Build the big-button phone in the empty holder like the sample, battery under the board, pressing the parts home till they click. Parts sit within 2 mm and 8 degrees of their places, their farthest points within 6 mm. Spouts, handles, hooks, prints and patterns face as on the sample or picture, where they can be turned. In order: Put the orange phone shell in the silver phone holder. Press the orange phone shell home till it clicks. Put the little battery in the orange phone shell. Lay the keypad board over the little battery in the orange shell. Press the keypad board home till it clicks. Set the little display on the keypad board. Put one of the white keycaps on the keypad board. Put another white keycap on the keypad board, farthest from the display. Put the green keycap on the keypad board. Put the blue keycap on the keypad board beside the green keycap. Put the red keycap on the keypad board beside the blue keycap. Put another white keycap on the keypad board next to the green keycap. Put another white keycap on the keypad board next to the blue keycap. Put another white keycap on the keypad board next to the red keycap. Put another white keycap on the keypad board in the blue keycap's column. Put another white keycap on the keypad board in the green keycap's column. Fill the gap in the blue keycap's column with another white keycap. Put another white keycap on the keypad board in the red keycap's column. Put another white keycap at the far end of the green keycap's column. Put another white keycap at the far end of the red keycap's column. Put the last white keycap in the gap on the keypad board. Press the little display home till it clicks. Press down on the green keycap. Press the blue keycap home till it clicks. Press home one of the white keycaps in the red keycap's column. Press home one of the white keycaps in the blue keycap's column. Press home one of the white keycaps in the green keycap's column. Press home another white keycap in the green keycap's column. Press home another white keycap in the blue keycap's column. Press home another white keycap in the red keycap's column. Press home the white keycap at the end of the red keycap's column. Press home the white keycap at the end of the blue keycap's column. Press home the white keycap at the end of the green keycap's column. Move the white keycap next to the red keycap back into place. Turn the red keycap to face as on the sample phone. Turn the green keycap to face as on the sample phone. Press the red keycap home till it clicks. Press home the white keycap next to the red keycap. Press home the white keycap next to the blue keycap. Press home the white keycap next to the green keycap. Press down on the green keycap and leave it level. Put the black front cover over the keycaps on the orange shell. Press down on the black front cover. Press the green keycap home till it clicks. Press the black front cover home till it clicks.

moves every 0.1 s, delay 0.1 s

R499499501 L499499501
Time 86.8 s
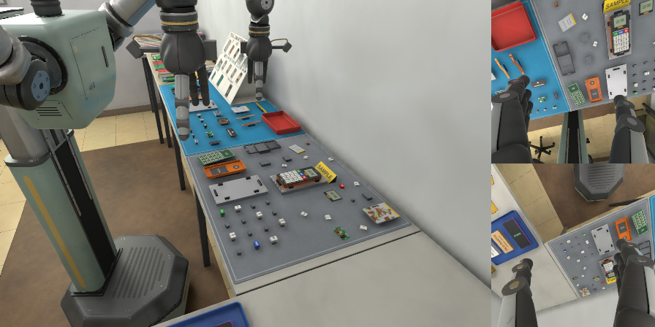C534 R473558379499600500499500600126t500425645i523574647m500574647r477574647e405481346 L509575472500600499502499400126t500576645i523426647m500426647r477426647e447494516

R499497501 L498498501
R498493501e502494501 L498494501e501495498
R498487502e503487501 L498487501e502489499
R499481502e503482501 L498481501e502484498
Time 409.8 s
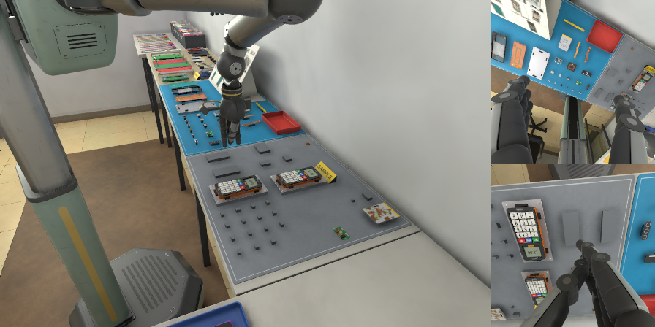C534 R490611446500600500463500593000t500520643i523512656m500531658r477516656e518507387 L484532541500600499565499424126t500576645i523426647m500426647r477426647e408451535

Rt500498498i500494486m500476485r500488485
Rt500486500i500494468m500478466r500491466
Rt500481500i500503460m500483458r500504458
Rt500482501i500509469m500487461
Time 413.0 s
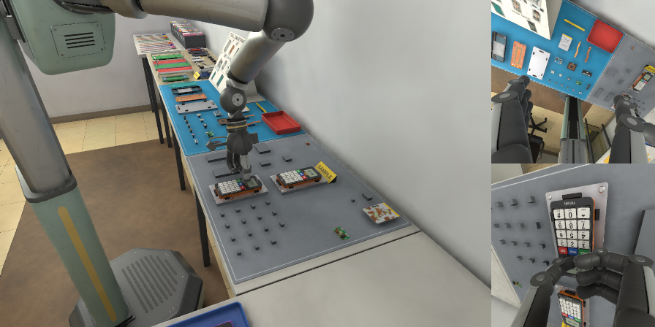C534 R499630422513593467465536586000t500498642i523511608m500511608r477511608e518516397 L483532541500600499565499424126t500576645i523426647m500426647r477426647e409451535

R499515499
R499507499t500503504
R499498500t500504503
R498490501502501501500t500504503
R496481506504500501500e501486494
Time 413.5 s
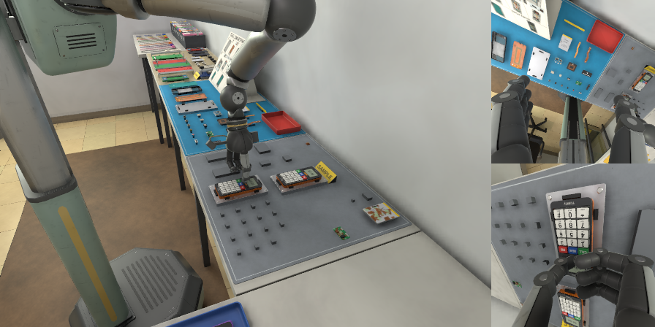C534 R499628422513594468465534587000t500500646i523511608m500511608r477511608e519516397 L484532541500600499565499424126t500576645i523426647m500426647r477426647e409451534

R491477515507500502500t500500499
R488478525510500503500
R486479532512500504500
R487479534513500505500
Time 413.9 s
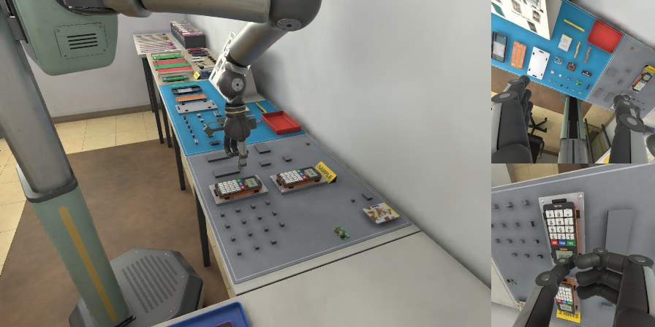C534 R495620430509597479464522590000t500501646i523511608m500511608r477511608e519510393 L484531541500600499565499424126t500576645i523426647m500426647r477426647e408450535

R488480533513500506500
R489483528512500505500
R492488519508500503500
R495493510505500501500
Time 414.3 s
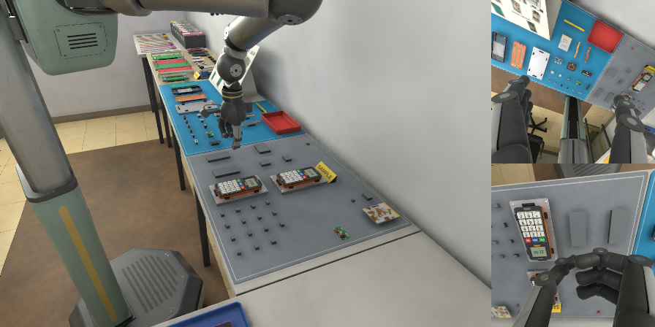C534 R490612444501600497463503593000t500501645i523511608m500511608r477511608e519507388 L484532541500600499565499424126t500576645i523426647m500426647r477426647e408451534

R496497504
hold
hold
hold
hold
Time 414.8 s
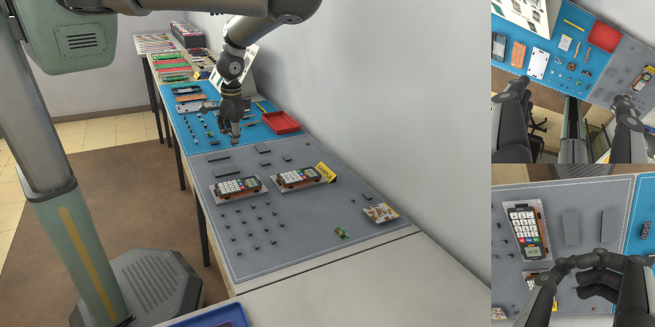C534 R490611446501600500463500593000t500501645i523511608m500511608r477511608e518507387 L484531541500600499565499424126t500576645i523426647m500426647r477426647e408451535

Rt500499500i500500501m500500501r500500501
Rt500489504i500503512m500503512r500504512
Rt500464508i500520531m500520531r500520531
Rt500440504i500546537m500546537r500546537
Rt500436496i500555524m500555524r500555524
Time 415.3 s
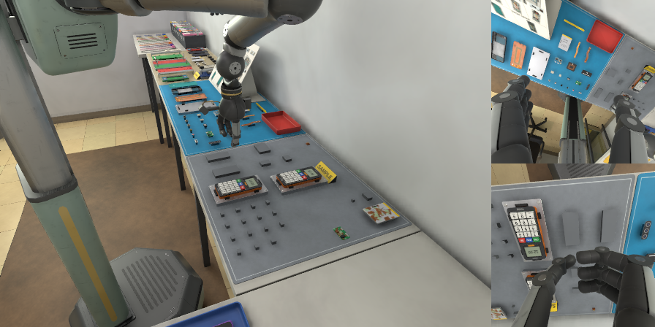C534 R490611446501600500463500593010t500490649i523516623m500517623r477516623e518507387 L484531541500600499565499424126t500576645i523426647m500426647r477426647e408451535

Rt500453492i500538508m500538508r500538508
Ri500517499
Ri500508498m500508498r500508498
hold
